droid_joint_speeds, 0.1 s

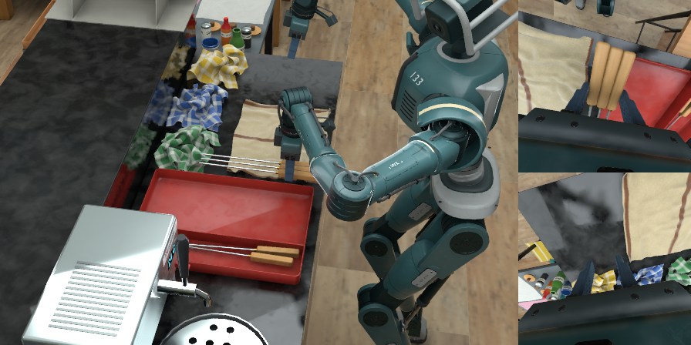R joints 114 53 -98 111 99 -90 57, 448 -223 155, 18 0 -98, 0 100 0, 39. L joints 93 52 -85 117 94 -96 65, 403 197 81, 2 0 -100, 1 100 0, 53. Torso joints 416. Base. Camera 290 1627 1359, 10 -74 -67, -99 -14 1

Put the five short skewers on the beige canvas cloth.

[0.00, -0.01, 0.00, -0.01, 0.00, 0.00, 0.00, 0.65, 0.06, -0.38, -0.05, 0.08, 0.04, 0.05, 0.46, 0.57, -0.002, 0.000, 0.000, 0.00]
